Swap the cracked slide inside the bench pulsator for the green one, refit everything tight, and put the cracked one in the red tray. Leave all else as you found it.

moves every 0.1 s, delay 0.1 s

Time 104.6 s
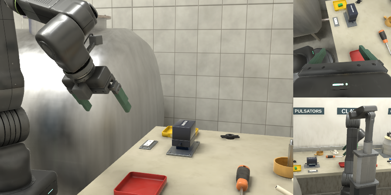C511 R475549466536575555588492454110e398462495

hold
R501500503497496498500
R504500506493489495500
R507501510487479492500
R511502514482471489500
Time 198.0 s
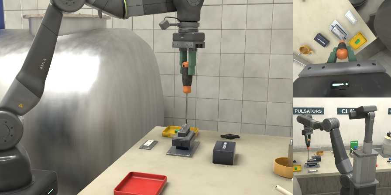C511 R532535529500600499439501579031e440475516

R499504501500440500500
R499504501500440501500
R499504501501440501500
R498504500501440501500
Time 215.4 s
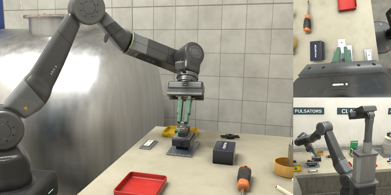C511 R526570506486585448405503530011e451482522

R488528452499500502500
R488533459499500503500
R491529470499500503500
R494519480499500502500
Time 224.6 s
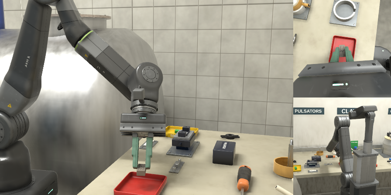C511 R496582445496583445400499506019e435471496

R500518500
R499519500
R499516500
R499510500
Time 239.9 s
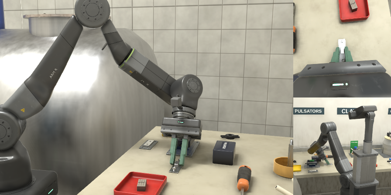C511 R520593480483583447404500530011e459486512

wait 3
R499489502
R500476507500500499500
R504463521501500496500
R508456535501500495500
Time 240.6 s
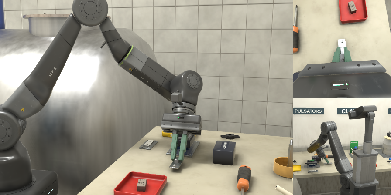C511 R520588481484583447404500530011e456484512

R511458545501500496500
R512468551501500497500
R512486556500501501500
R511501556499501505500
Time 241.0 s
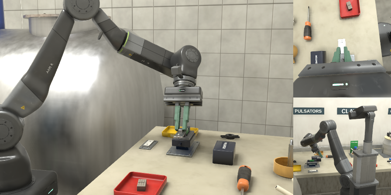C511 R525571499489585449405506530011e449480518

R508508545499501505500
R504506530500501503500
R501502514
R500500503500500501500
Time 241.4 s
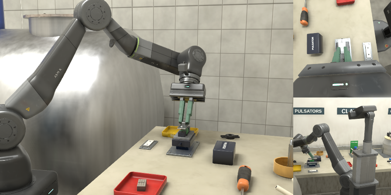C511 R529573520483584448405500531011e456488529

hold
hold
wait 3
R499498498
hold
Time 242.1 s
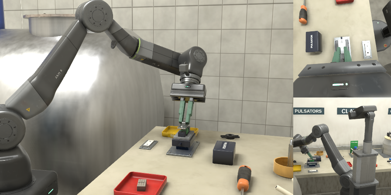C511 R529573520482583448405499531011e457489530

hold
hold
R499500500500498500500
R499501500500497500500
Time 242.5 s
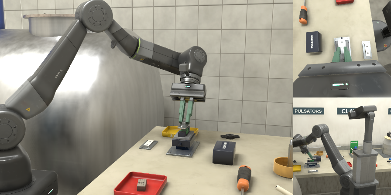C511 R529573520483583448405499531011e457489529

R499501499
R499501499500499500500
hold
hold
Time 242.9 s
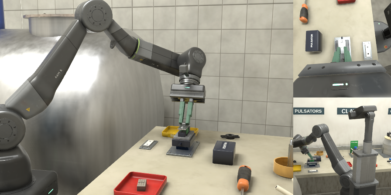C511 R529574520484583447404499528011e456488530

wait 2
R499500499
R499501499
R499501499
R499501499
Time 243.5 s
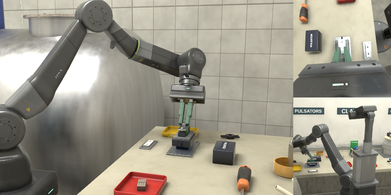C511 R529574520484583447404499528011e457489530

R499501499
R498501500
R499501500501502500500
R499502499
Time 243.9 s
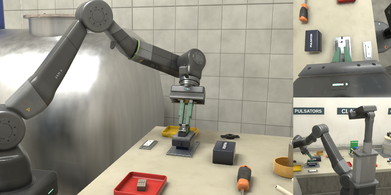C511 R529575520484583446404499528011e457489530

R498503499501502500500
R498504499
hold
hold
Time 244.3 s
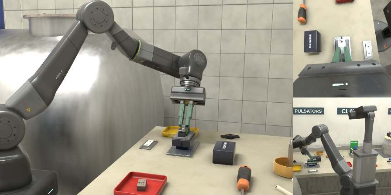C511 R529576520482583447405499530011e458490530

R499499499500500500500
hold
hold
hold
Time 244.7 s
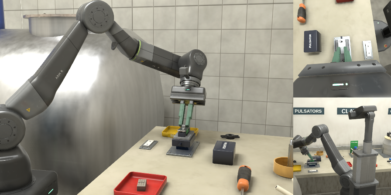C511 R529576520482583447405499530011e458489530

hold
hold
hold
hold
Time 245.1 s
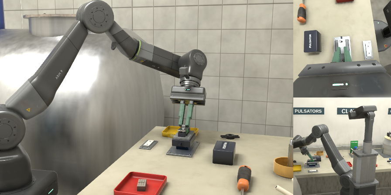C511 R529576520482583447405499530011e457489530

R499499499500500500540
R499499499500500500540
R499499499500500500540
R499499500500500500540
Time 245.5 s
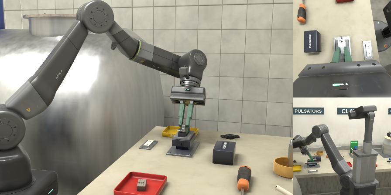C511 R529575520482583447405499531034e458489530

R499499500500500500521
hold
hold
hold
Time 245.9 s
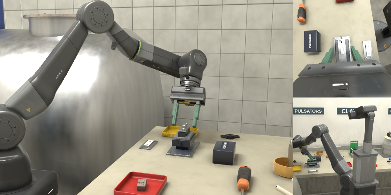C511 R529575520482583447405499531055e458490530

hold
hold
hold
hold
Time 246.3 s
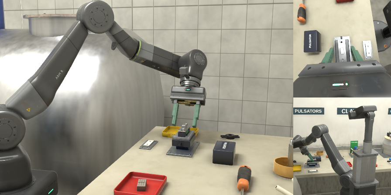C511 R529575520482583447405499531055e458490530

hold
hold
hold
hold
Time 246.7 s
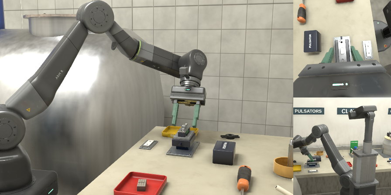C511 R529575520482583447405499531055e458490530

hold
hold
hold
hold
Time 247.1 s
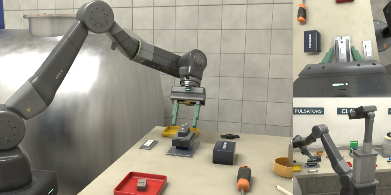C511 R529575520482583447405499531055e458490530

hold
hold
hold
hold
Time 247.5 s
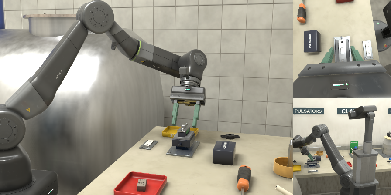C511 R529575520482583447405499531055e458490530

hold
hold
hold
hold
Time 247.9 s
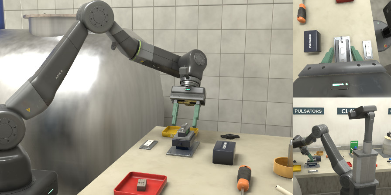C511 R529575520482583447405499531055e458490530

hold
hold
hold
hold
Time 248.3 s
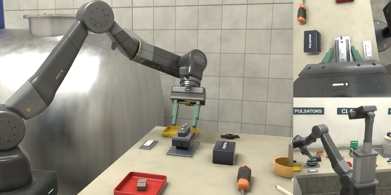C511 R529575520482583447405499531055e458490530

hold
hold
hold
hold
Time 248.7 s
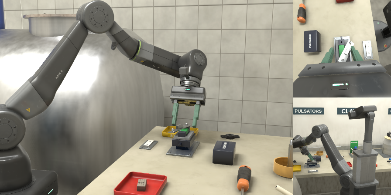C511 R529575520482583447405499531055e458490530

hold
hold
hold
hold
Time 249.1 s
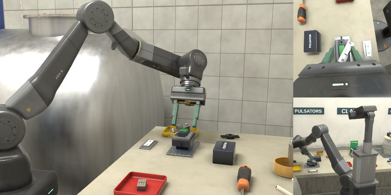C511 R529575520482583447405499531055e458490530

hold
hold
hold
hold
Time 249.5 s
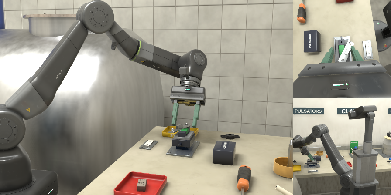C511 R529575520482583447405499531055e458490530

hold
hold
hold
hold
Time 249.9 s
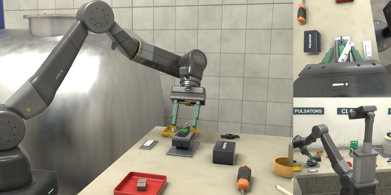C511 R529575520482583447405499531055e458490530

hold
hold
hold
hold
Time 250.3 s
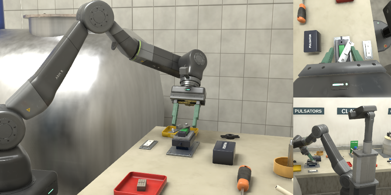C511 R529575520482583447405499531055e458490530

hold
hold
hold
hold
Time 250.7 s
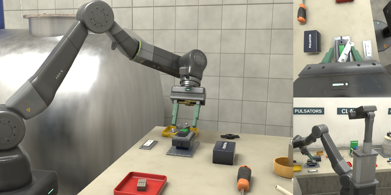C511 R529575520482583447405499531055e458490530

hold
hold
hold
hold
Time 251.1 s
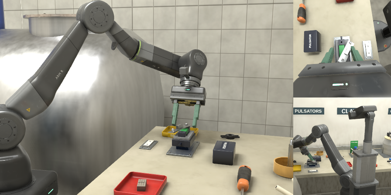C511 R529575520482583447405499531055e458490530

hold
hold
hold
hold
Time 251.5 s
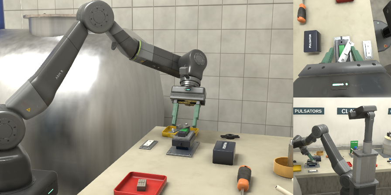C511 R529575520482583447405499531055e458490530

hold
hold
hold
hold
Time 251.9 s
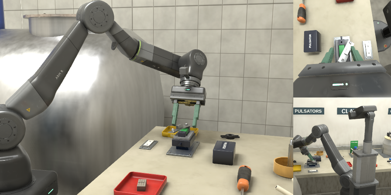C511 R529575520482583447405499531055e458490530

hold
hold
hold
hold
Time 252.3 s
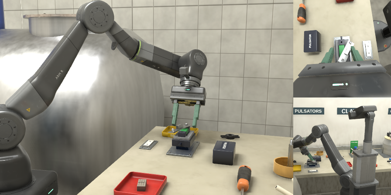C511 R529575520482583447405499531055e458490530

hold
hold
hold
hold
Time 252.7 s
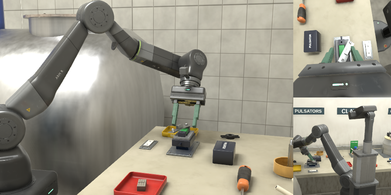C511 R529575520482583447405499531055e458490530

hold
hold
hold
hold
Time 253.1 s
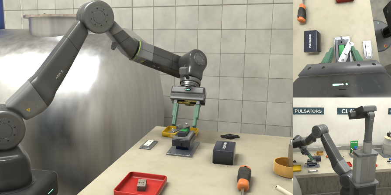C511 R529575520482583447405499531055e458490530

hold
hold
hold
hold
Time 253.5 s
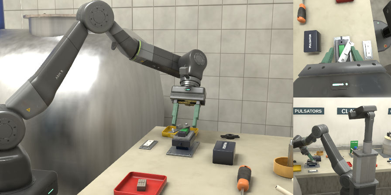C511 R529575520482583447405499531055e458490530

hold
hold
hold
hold
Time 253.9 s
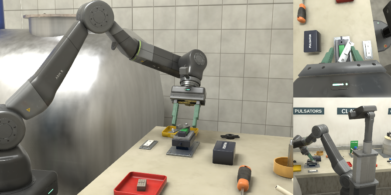C511 R529575520482583447405499531055e458490530

hold
hold
hold
hold
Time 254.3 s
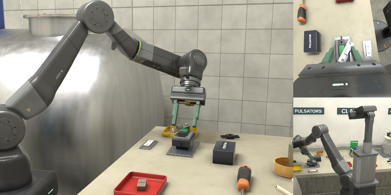C511 R529575520482583447405499531055e458490530

hold
hold
hold
hold
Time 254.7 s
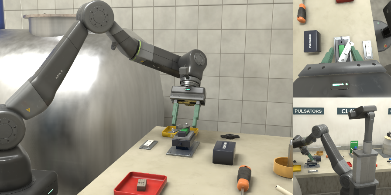C511 R529575520482583447405499531055e458490530

hold
hold
hold
hold
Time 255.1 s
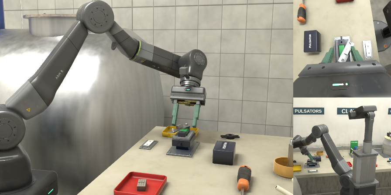C511 R529575520482583447405499531055e458490530

hold
hold
hold
hold
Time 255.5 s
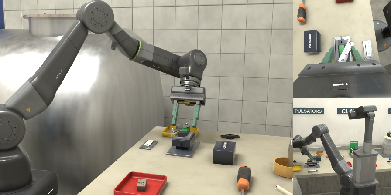C511 R529575520482583447405499531055e458490530

hold
hold
hold
hold
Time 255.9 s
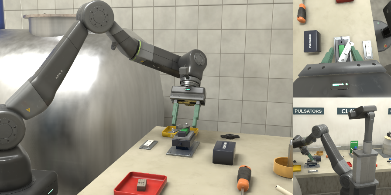C511 R529575520482583447405499531055e458490530

hold
hold
hold
hold
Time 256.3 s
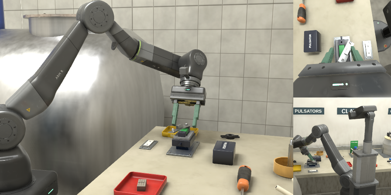C511 R529575520482583447405499531055e458490530

hold
hold
hold
hold
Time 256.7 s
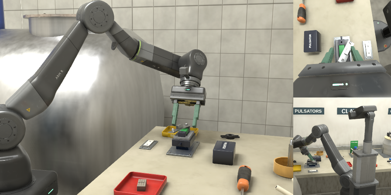C511 R529575520482583447405499531055e458490530

hold
hold
hold
hold
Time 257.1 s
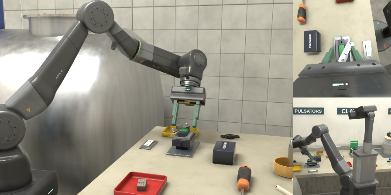C511 R529575520482583447405499531055e458490530

hold
hold
hold
hold
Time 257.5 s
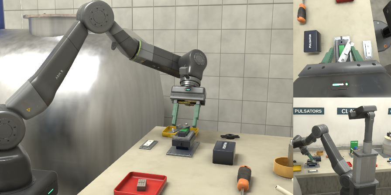C511 R529575520482583447405499531055e458490530

hold
hold
hold
R499490498501500499500
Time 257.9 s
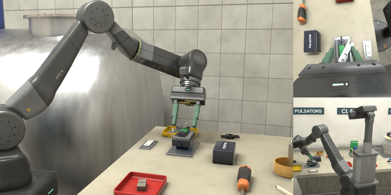C511 R529575520482583447405499531055e458490530

R501482494
R510482478502501499500
R520489460504501500500
R525496448505501499500
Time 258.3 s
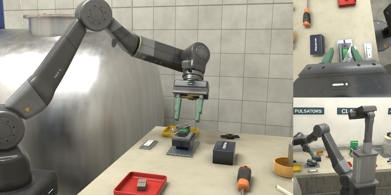C511 R533569511482585450405498531055e459488524

R526501445504501498500
R527509445504500499500
R527515446503500499500
R526518446503499499500
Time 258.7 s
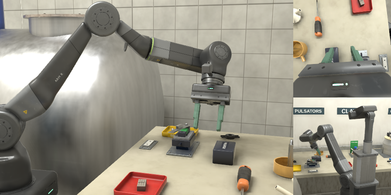C511 R544572490483588456405498532055e465492516

R526518447503499499500
R526518448502498498500
R524517452502498497500
R517512463
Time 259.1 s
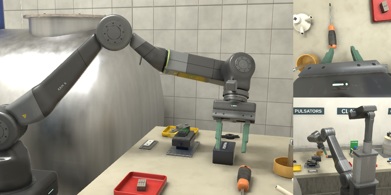C511 R556580468485590459405498530055e475501504

R511508476500499498500
R506503489
hold
R499499500
